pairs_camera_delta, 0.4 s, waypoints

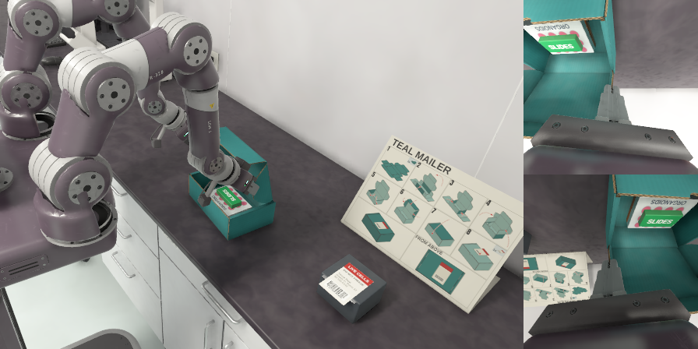R -26 37 1121, 43 33 84, -75 -39 54, 2. L -165 -92 1280, 57 46 68, -35 -62 71, 2. Base. Camera 838, 10 -82 -57

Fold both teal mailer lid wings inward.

R: position x=-20 y=+3 z=+12 rotation rx=+6.3 ry=+13.4 rz=+6.5 grip=-2 | L: position x=-2 y=+22 z=-10 rotation rx=+0.7 ry=-6.8 rz=-14.1 grip=-2 | base forward=+0 left=+0 turn_left=+0.0
